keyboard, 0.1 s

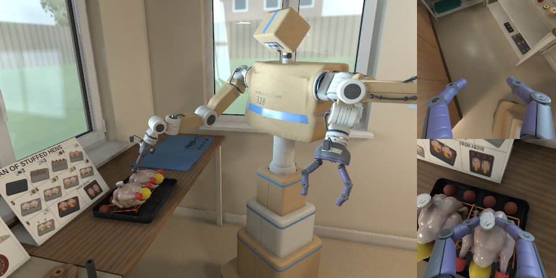R -353 532 1182, -49 87 -7, -3 6 100, 24, tips 0 -19 145, 0 21 146. L 299 396 673, -34 84 -43, -79 0 62, 75, tips 0 46 146, 0 -46 147. Base. Camera 659, -1 32 95, 100 3 0

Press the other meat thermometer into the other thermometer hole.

R> a1 r2 s1 x15 thumb 0 -8 4 index 0 11 7
